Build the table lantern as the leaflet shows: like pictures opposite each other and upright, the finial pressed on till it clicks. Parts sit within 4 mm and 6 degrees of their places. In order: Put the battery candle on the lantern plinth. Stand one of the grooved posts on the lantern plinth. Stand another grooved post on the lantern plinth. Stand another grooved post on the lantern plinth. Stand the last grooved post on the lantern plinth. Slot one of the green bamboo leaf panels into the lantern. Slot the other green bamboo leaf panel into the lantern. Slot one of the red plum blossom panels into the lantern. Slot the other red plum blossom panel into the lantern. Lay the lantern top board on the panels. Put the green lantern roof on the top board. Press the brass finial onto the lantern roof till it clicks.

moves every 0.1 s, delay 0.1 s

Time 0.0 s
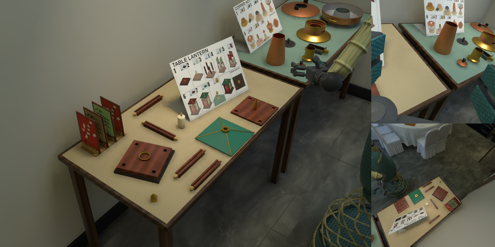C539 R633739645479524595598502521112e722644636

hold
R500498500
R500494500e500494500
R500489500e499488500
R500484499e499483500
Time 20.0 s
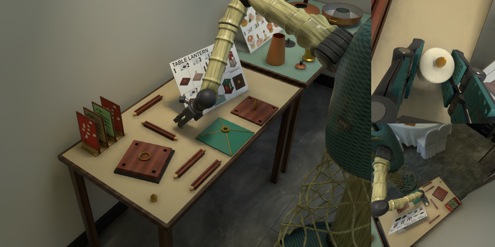C539 R491792619452580537561500579035e561657667

R486466468501491500500
R481468459501486500500
R478472454500482500500e484480483
R475475451499481500500e481479480
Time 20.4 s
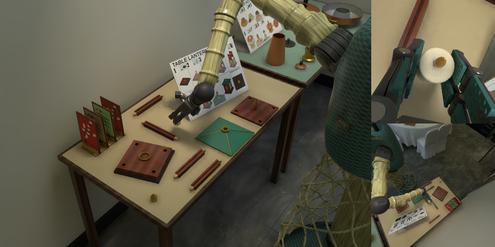C539 R485780605447580530547499588035e555647661

R475478450499481500500e479479477
R474482450499480500500e478480475
R474484450499480500500e477481472
R474486449499481500500e475482468
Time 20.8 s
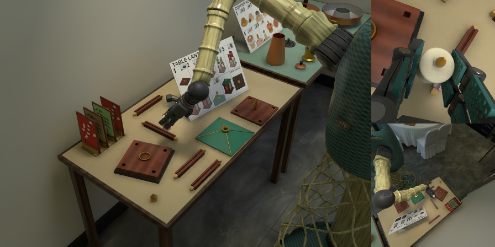C539 R474772584441580513520499598035e544637649

R475489448500482500500e474484466
R478497454500486501500e474492467
R482505464499492501500
R489513479
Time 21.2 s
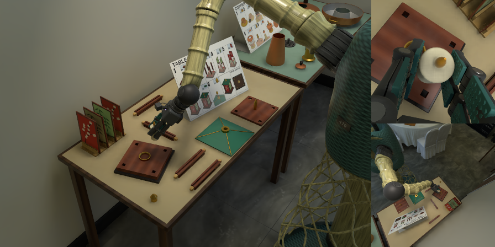C539 R464769563439579500498498600035e532633634

R495516492499499500500
R499510499
hold
R501500500
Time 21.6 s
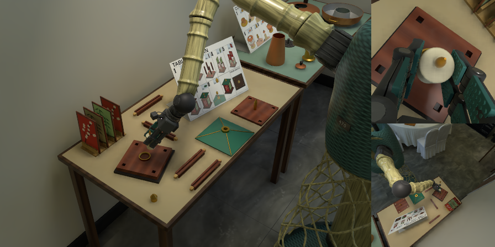C539 R462774559439580498496500600035e529637632

R501500500
hold
hold
R500499501
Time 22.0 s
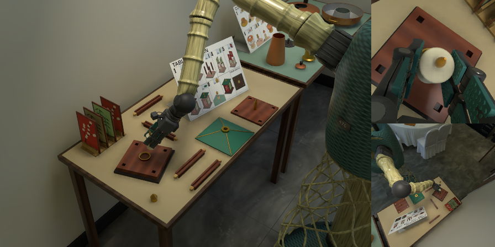C539 R462774559439580498496500600035e529637632

hold
hold
R500500500
hold
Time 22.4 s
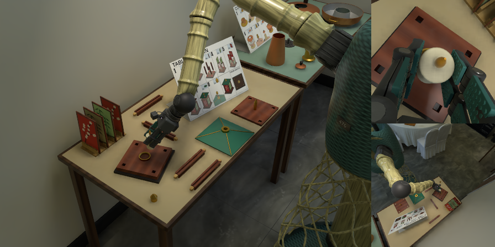C539 R462774560439580498497500600035e530637632

hold
R494505499
R487512499500499500500
R484518499
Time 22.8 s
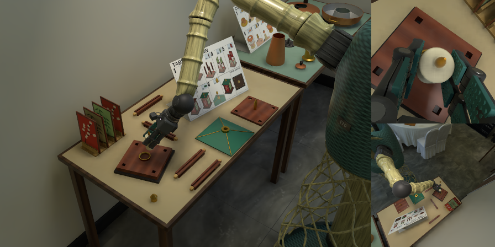C539 R459777560439580498496499600035e528639630

R486520499499499499500
R491519500
R496515500
R499511499
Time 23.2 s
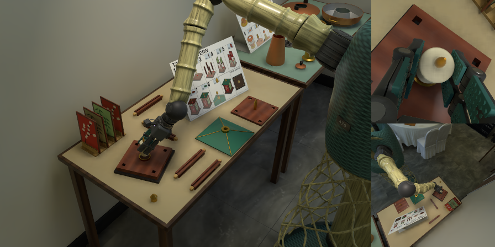C539 R454785560440580497495500600035e524644627

R500509500
R501508500
R501506499
R500503499
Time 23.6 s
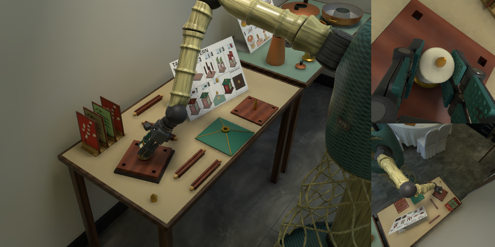C539 R454789560440580497495500600035e523647627

hold
hold
R501502500500499500525
hold
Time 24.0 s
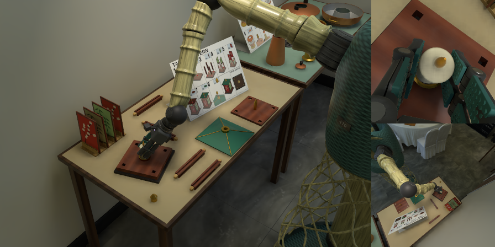C539 R454789560440580497495500600040e523648627

R500501500500500500500
hold
hold
hold
